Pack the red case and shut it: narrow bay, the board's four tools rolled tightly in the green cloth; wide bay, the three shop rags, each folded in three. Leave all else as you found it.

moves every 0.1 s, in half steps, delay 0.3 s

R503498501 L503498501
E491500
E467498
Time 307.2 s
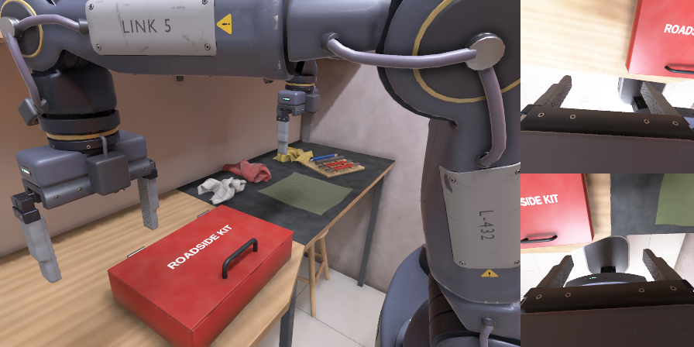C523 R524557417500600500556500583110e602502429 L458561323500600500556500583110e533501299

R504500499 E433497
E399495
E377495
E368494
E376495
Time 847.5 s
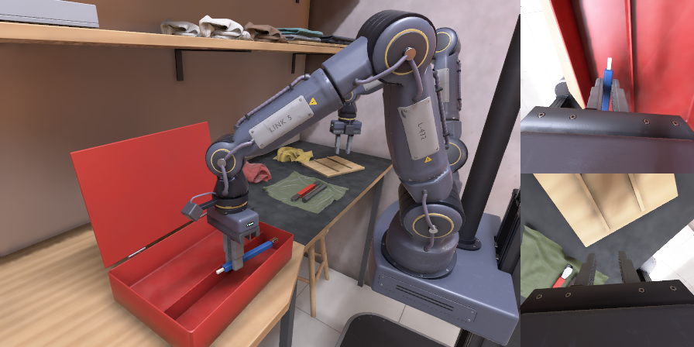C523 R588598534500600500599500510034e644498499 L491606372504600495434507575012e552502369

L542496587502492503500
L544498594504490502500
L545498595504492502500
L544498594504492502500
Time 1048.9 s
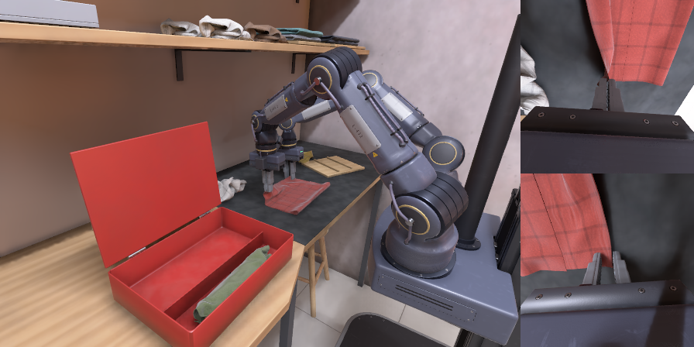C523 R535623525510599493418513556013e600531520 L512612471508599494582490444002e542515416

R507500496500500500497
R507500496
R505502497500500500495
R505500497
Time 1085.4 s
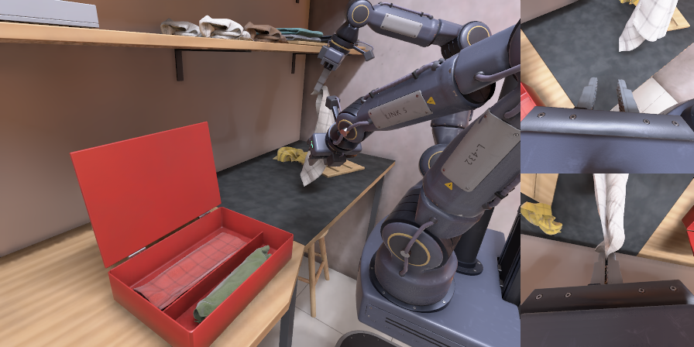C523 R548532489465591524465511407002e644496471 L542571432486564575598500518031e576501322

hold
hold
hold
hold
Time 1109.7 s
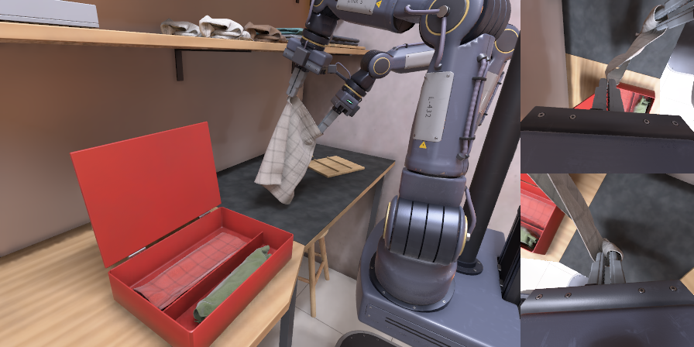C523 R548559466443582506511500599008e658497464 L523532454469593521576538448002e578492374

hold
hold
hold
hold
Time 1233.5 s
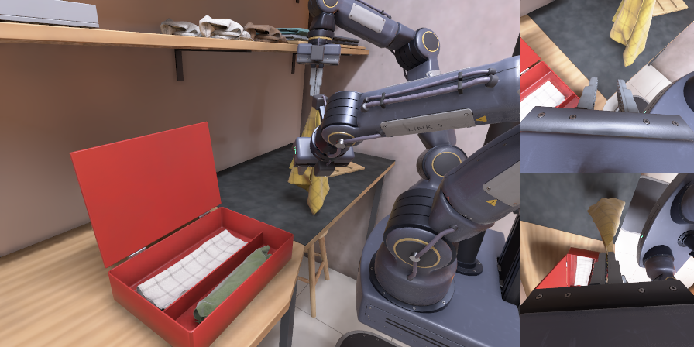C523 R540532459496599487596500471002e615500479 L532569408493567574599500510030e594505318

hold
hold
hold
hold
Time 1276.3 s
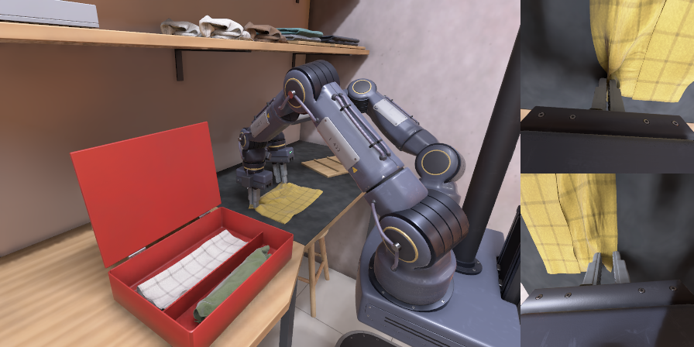C523 R525618505516598489419520556017e591536507 L500623463502600498582497444003e529521406

R503486498507500510510
R504486495507500510500
R504486495506500508500
R502490496503500505500
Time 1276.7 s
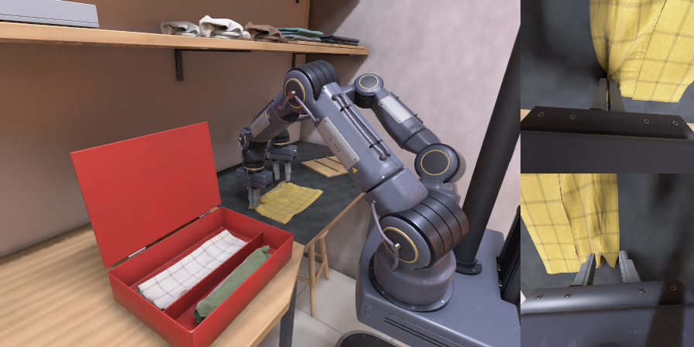C523 R526615505509599494418511556036e595532507 L500623463502600498582497444003e529521406

R502496499
hold
hold
R490510492501500502500
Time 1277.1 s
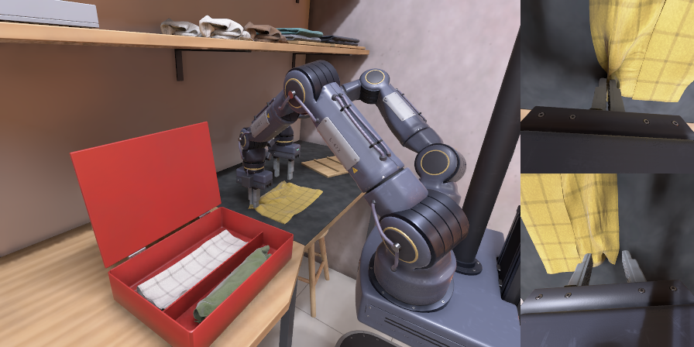C523 R526613504503600498418504557046e599529506 L500623462502600498582497444003e529521406

R477520487
R474526486
R481522489
R490520492
R497516495
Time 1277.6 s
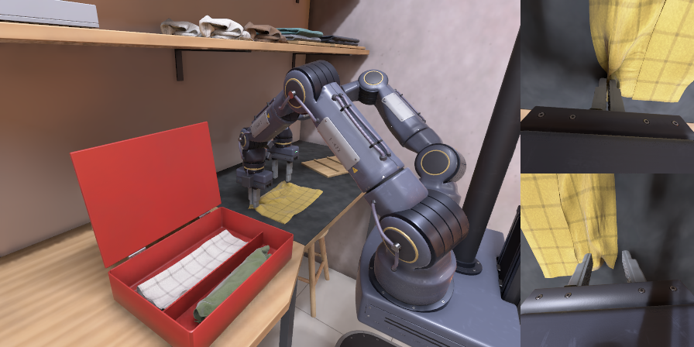C523 R524615503503600498418503557046e596530506 L500623463502600498582497444003e529521406

R501514497
R502514499
R502514499
R502514499500500500494
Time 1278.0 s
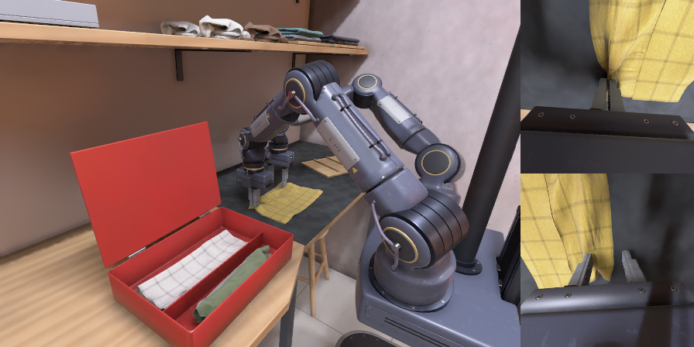C523 R521620502503600498418503557046e593533506 L500623463502600498582497444003e529521406

R503508498
R505502497500500500490
R507500496
R508500494500500500487
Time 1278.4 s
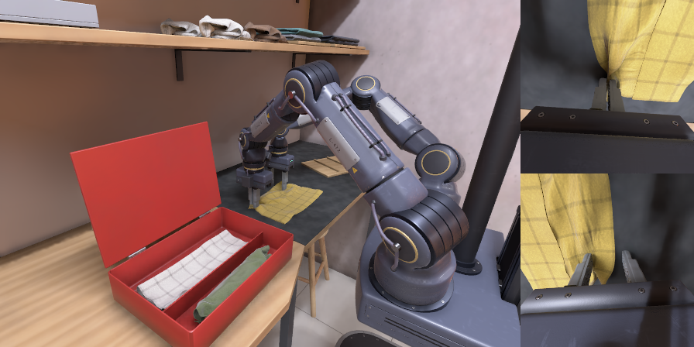C523 R521623502503600498418503557046e592534506 L500623463502600498582497444003e529521406

R506500494
R506500494500500500496
R506500494
R507500496500500500495
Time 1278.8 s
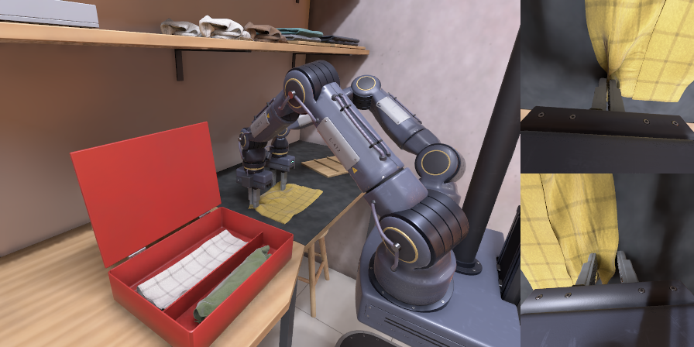C523 R522623501502600498418503557031e593534506 L500623463503600498582497444003e529521406

R507500496
R507500496500500500496
R507500496
R507500496500500500495
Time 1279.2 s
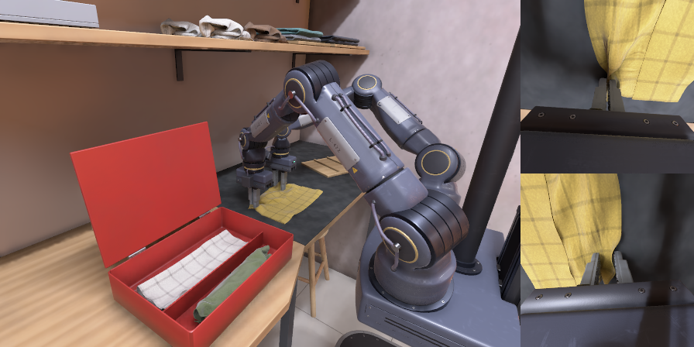C523 R523623500503600498418503557021e593533506 L500623463502600498582497444003e529521406

R507500496
R506502494500500500496
R506502494
R507502496500500500497
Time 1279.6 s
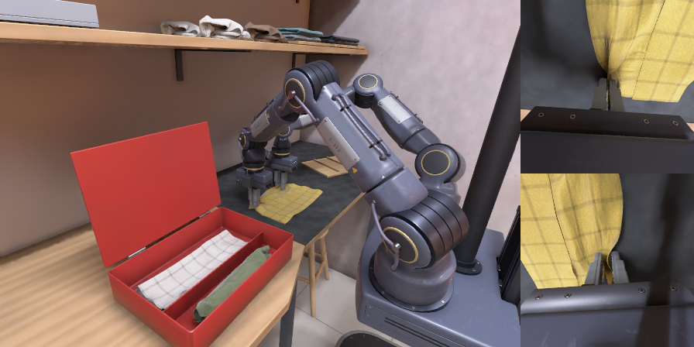C523 R524623500502600498418503557014e594533506 L500623463503600498582497444003e529521406

R507502496
R505502497500500500495
R507502496
R507502496
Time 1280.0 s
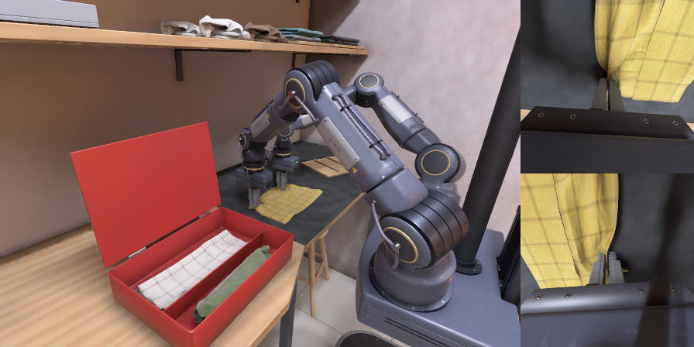C523 R525623499502600498418503557005e595532506 L500623462502600498582497444003e529521406

R507502496
hold
hold
hold
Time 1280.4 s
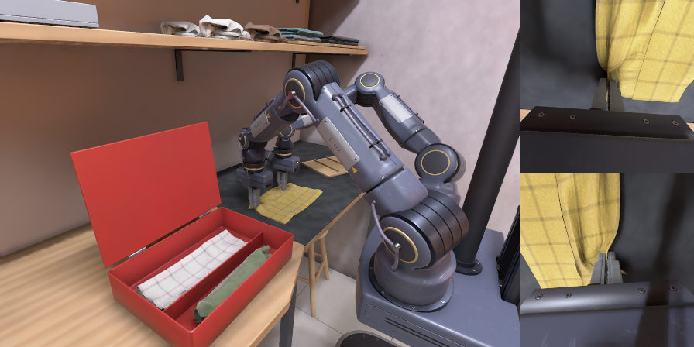C523 R525623499502600498418503557002e595531506 L500623463503600498582497444003e529521406

R502488503497500492500 L501484494497500492500
R504474509493500486500 L502470492492500488500
R506466508492500488500 L505462489492500488500
R510466501494500492500 L513466487494500492500
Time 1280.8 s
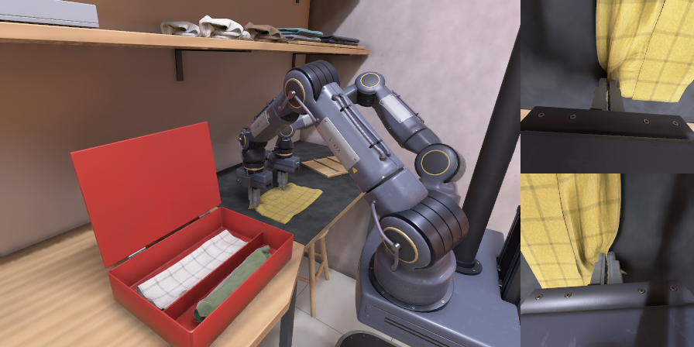C523 R526623499502600498418503557002e595531506 L500623462503600498582496443003e529521406

R518470490 L519472482499500498500
R523472484 L525476480502500503500
R527478482504500507500e532476500 L527480479507500510500
R527482482508500512500 L527484479510500515500
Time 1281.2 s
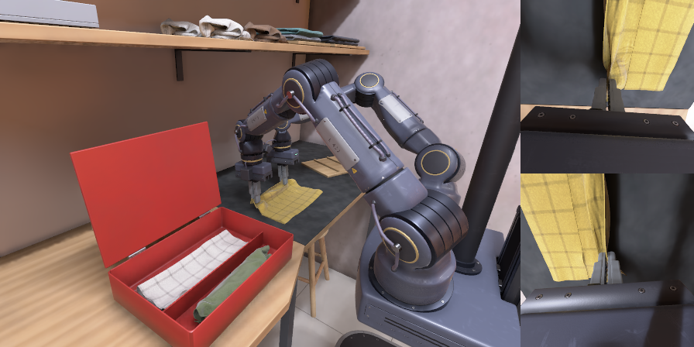C523 R527617500510599493418512556002e595532506 L502616460510599493582488444003e528521404

R528486481511500517500 L527488479512500518500
R528490481512500518500 L525492480513500520500
R528494481515500519500 L525498480516500523500
R527498482517500522500 L525502480517500525500
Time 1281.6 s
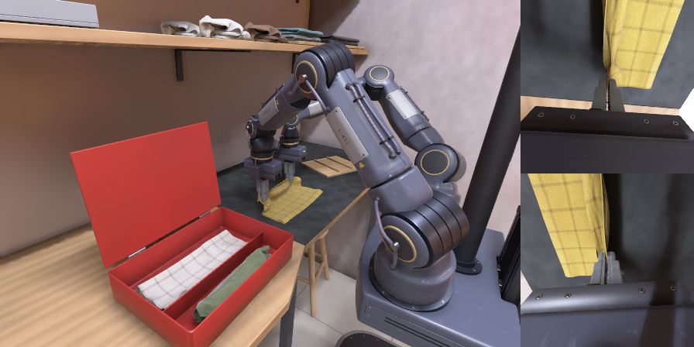C523 R532613496505600497418506557002e601526505 L507613457502600499582497443003e533513398

R527502482517500525500 L525504480518500527500
R527506482518500527500 L525506480519498528500
R525508483520500525500 L527508482518500527500
R525508483520500525500 L527510482517500525500
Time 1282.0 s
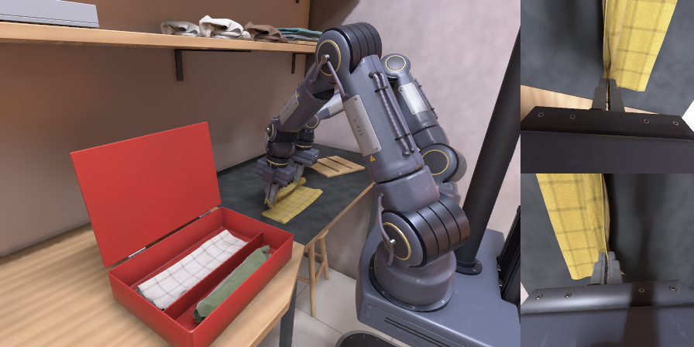C523 R537612493492599506418490557002e610517501 L512613453488599509581515444003e542505392

R525508483518500527500 L524514482517500525500
R525510483518498527500 L520516484516500523504
R522518485516500523500 L514514488512500518500
R515522487513500520510 L507510493507500514509
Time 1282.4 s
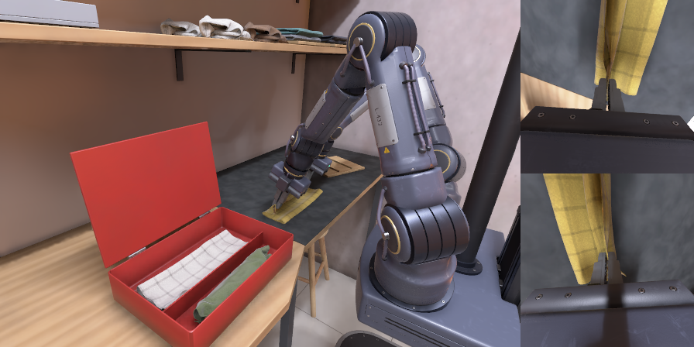C523 R543614489471594520423465553002e617510495 L518615450468592523576540448003e556500392

R504512495508500512507 L499502498
R496498501503500505515 L494496502502500503513
R492492503 L492494503
R492492503500500500514 L495494503500500500507
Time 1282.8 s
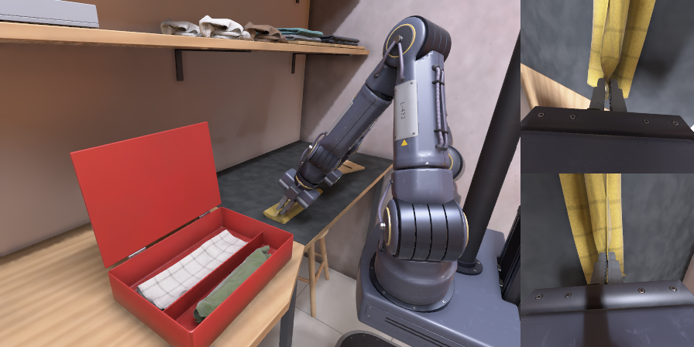C523 R547618487458586529429449549002e617507491 L520618448458586529571552452007e576502401

R492494503 L497490502
R494492502500500500520 L499486498
R502484496 L504480495499500498500
R509472492499500498503 L510476493499500498505
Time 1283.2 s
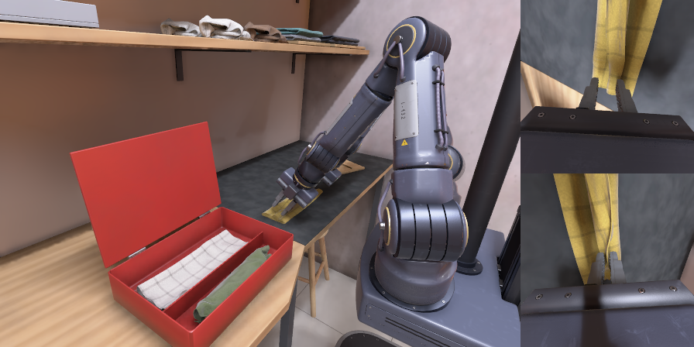C523 R545617488456585530430447548011e616507491 L519617449457585530570553452027e577502402

R512468489498500497500 L512472492498500497500
R513470491498500497504 L513474491497500495504
R510474493497500492500 L507476493496500493500
R507478496495500489504 L506480494492500488504
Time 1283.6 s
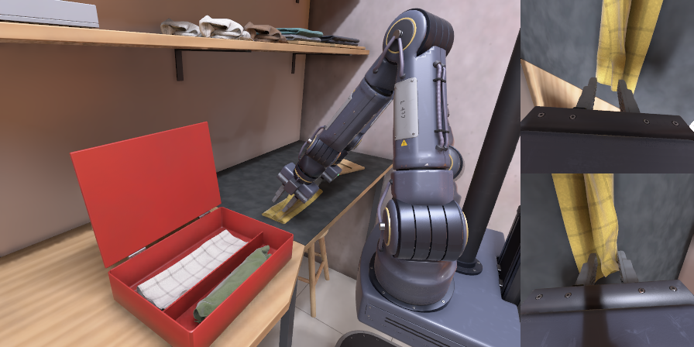C523 R545614487457585529430448548032e619505489 L519613448457585529571552452032e574499396

R502484499489500483500 L501486497488500482500
R498492501484500477504 L496492501485500478504
R495496503481500472500 L495496503483500475500
R496496501482500473500 L497496502483500475500
